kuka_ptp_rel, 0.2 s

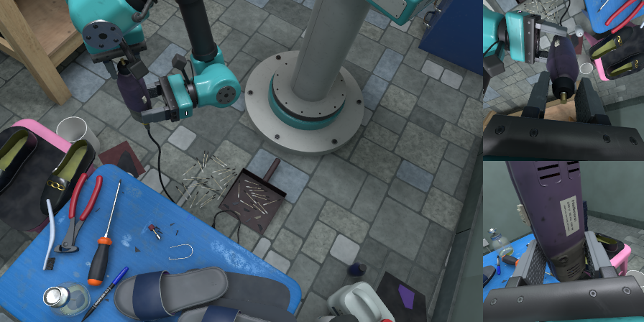R joints -5 92 89 -157 100 161, 721 -23 208, 94 -35 6, -35 -94 0, 53. L joints -12 68 62 156 -57 97, 732 -27 355, 0 0 -100, 94 -33 0, 36. Camera 895 433 917, -32 -27 -91, -74 67 7

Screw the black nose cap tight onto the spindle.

R: GRIP(13.3)
L: PTP_REL {A1 0.01, A2 -0.19, A3 0.44, A4 0.08, A5 0.47, A6 14.81}
L: GRIP(21.4)
